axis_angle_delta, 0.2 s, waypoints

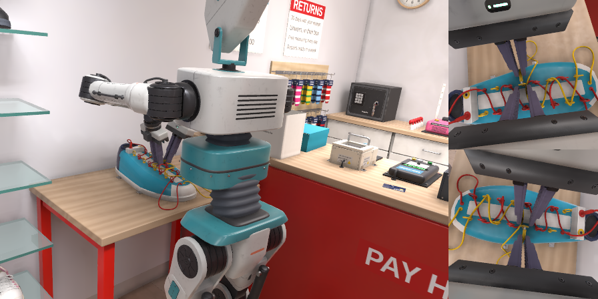R 514 -104 865, 12 30 -94, 98 10 16, 7. L 507 -49 868, 18 -30 -94, -98 -9 -16, 20. Base. Camera -769 788 1357, 70 -67 -26, -67 -74 10

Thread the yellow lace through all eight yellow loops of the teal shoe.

right position: 0.0 0.0 0.1; gripper: 0.0
left position: 0.0 0.0 0.0; rotation: -0.59 -0.60 0.55 0.1
base: 0.0 0.0 0.0
